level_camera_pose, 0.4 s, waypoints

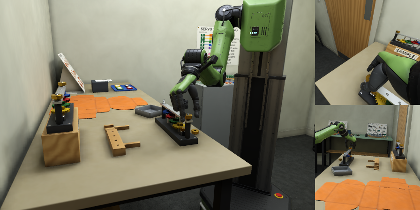R 105 210 705, 23 92 -33, -81 0 -58, 27, tips 15 20 124, 13 78 129, 6 44 74, -10 40 66. Base. Camera 312, 0 24 97, 100 0 0
R526553426523592467419500442027t500500500i500500500m500500500r500500500 B500500500

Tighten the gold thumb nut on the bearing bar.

R525553429515598486434499425025t499502500i499500500r500500499
